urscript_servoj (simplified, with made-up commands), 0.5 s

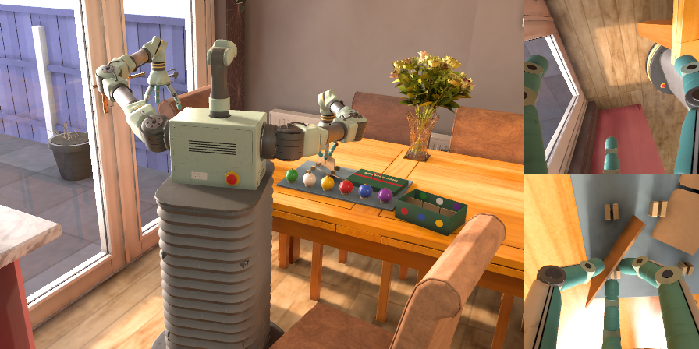R joints 84 36 -77 66 -139 119 39, 614 -301 845, 0 0 -100, -63 78 0, 21, tips 0 -19 146, 16 9 146, -16 9 146. L joints 119 51 -101 77 -124 134 -113, 520 393 1043, 0 0 -100, 0 -100 0, 142, tips 0 82 147, 71 -41 147, -71 -41 147. Torso joints 257. Base. Camera -1516 -424 1619, 91 17 -38, 19 -98 1
right: servoj([1.4673, 0.6280, -1.3422, 1.1474, -2.4270, 2.0784, 0.6868])
right: rq_move(217)
right: set_thumb([0.000, -0.019, 0.146])
right: set_index([0.016, 0.009, 0.146])
right: set_middle([-0.016, 0.009, 0.146])
left: servoj([2.0771, 0.8924, -1.7604, 1.3384, -2.1721, 2.3326, -1.9809])
left: rq_move(0)
left: set_thumb([0.000, 0.082, 0.147])
left: set_index([0.071, -0.041, 0.147])
left: set_middle([-0.071, -0.041, 0.147])
set_torso([0.257])
set_base([0.000, 0.000, 0.0000])

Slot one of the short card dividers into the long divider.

right: rq_move(244)
right: set_thumb([0.000, -0.010, 0.146])
right: set_index([0.011, 0.006, 0.146])
right: set_middle([-0.009, 0.005, 0.146])
set_base([0.000, 0.000, -0.0003])
